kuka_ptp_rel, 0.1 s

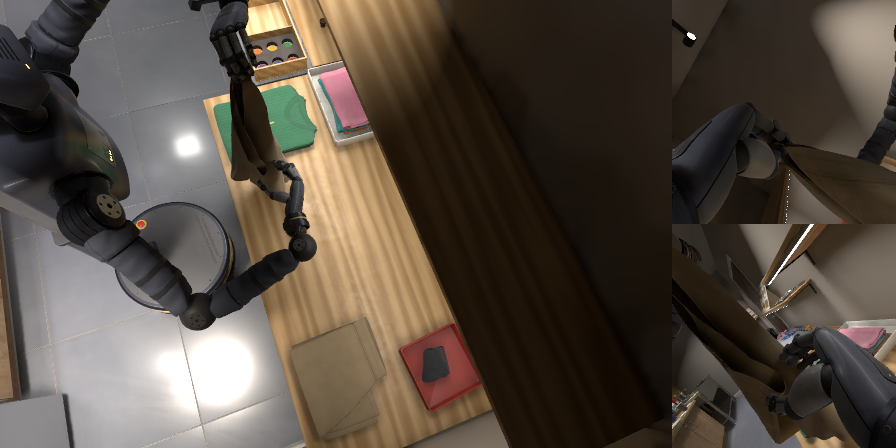R joints 24 52 -12 90 139 -72 3, 482 -238 1157, -43 89 -14, 88 44 17, 48, tips 15 16 124, 21 79 126, 4 80 125, -13 80 121, -27 82 110. L joints 122 14 -104 65 19 63 76, 487 -131 1433, -1 -79 -61, 57 50 -65, 0, tips 9 -53 118, 21 -55 126, 2 -61 127, -12 -49 122, -28 -51 109. Torso joints 766. Base. Camera 371 -701 2136, 20 25 -95, 89 -45 7

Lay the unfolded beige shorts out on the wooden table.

R: PTP_REL {A1 -0.69, A2 -0.13, A3 0.03, A4 1.50, A5 -0.34, A6 1.17, A7 0.36}
R: GRIP(47.9)
R: SET_thumb({thumb_x 1.0, thumb_y -0.4, thumb_z 0.0})
L: PTP_REL {A1 0.03, A2 0.02, A3 0.01, A4 0.07, A5 0.00, A6 -0.05, A7 0.00}
